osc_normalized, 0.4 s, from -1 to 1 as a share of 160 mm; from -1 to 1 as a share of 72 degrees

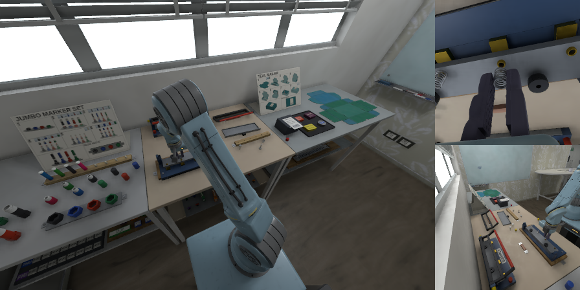R 545 145 80, 0 -1 -100, 1 100 -1, 14. Head -23 46. Camera 14 153 669, 64 -28 -72, -40 -92 0

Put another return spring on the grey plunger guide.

[-0.001, -0.001, -0.036, 0.000, 0.000, 0.000, 0.72, 0.000, 0.000]
